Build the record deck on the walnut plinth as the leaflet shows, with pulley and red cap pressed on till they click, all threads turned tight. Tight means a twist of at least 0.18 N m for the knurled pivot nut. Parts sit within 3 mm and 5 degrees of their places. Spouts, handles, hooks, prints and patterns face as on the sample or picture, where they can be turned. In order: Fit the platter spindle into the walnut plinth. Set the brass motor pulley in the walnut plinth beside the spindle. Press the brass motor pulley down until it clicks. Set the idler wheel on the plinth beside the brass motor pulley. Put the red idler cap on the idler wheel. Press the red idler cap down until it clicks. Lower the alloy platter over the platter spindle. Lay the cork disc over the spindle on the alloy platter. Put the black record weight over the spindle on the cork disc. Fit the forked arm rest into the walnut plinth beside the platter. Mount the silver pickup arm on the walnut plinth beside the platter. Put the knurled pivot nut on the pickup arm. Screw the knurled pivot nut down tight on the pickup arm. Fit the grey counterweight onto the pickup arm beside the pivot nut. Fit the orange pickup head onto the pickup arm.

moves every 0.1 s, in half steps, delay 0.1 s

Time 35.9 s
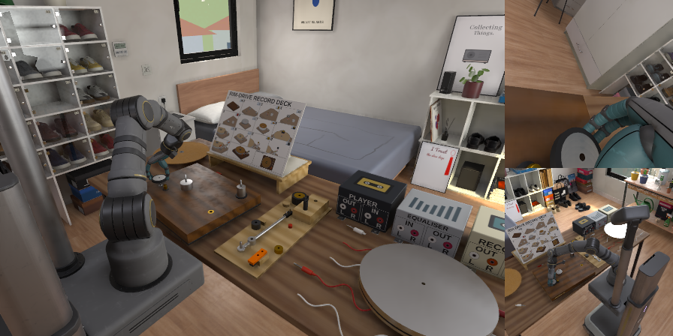C526 R410631510500600499401500510053t513507605i518572605m503573605e426549441

hold
hold
R502500498
R502504498
R500508498t500518498m501495500
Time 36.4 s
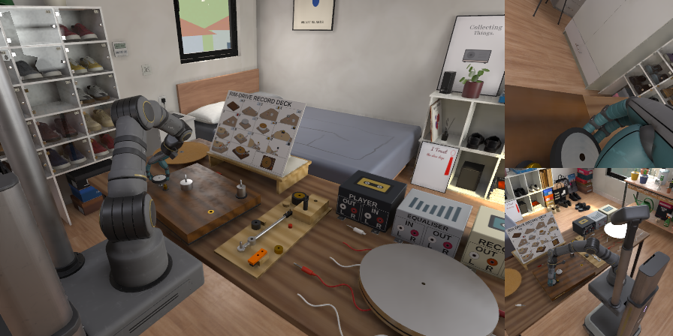C526 R410631510499600500401499510053t513507605i518572605m503573605e426549441

R500512498
R500514498
R502514498
R502514498
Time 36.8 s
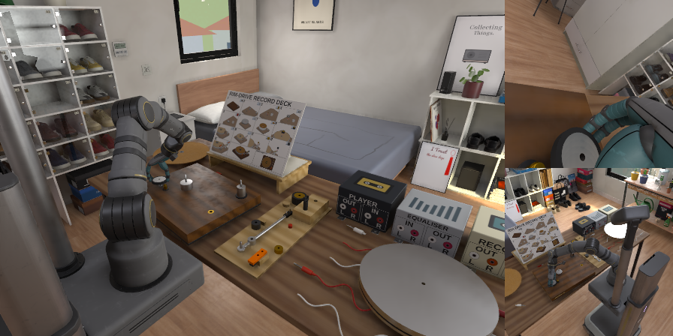C526 R410633510499600500401499510053t512507605i518572605m503573605e426550442

R502514498
R502512498
R502512500
R502510500
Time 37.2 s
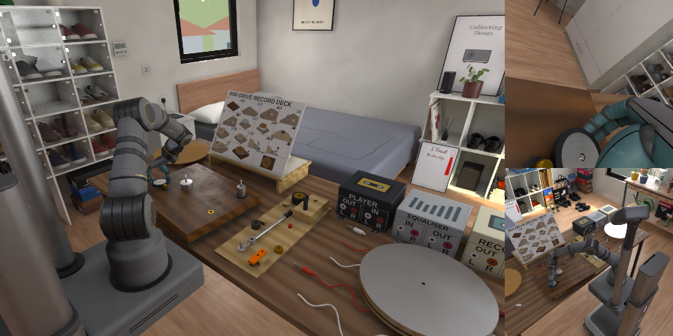C526 R410635510499600500401499510053t512507605i518572605m503573606e426551443

hold
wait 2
Rt501509500i499494500m500497500
R502498498500498500500t501500500i500500501m500499500
Rt500499500i500501500m500501500
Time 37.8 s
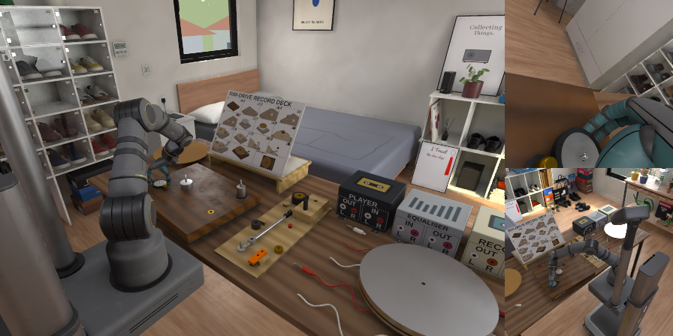C526 R410637510499600500401499510054t512506605i518573605m503573606e426551443

R502498498500500500500t500499500i500501500m500502500
R502492500t499498500i500502500m500503500
R502484500t500498500i500503500m500503500
R502478500t500494500i500505500m500505500
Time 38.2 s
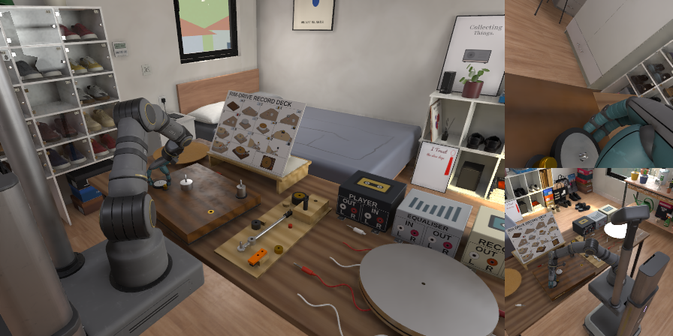C526 R410636510500600500401500510059t512504605i518575606m503576606e426551443

R502476498t500495500
R500482498t500497500
Ri499501500
hold
